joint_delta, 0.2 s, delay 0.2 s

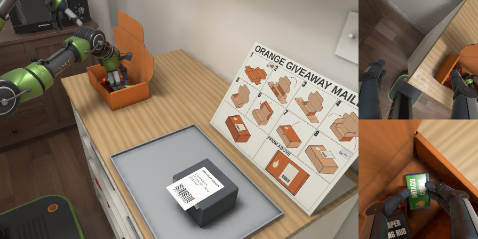R joints -29 6 93 2 -56 150, 549 -4 43, 24 -19 -95, -62 -78 0, 32, tips 0 -24 144, 12 22 145, -12 27 146. L joints 28 -5 128 49 -98 107, 463 307 182, 30 -1 -95, 51 -85 17, 126, tips 0 76 146, 12 -74 147, -12 -74 147. Torso joints 725. Base. Camera 235 -916 624, 41 67 -62, 85 -52 1

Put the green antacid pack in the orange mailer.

R502500493504506497506t500497500i500504501m500504500 L499501498499500501499t500500500i500500500m500500500
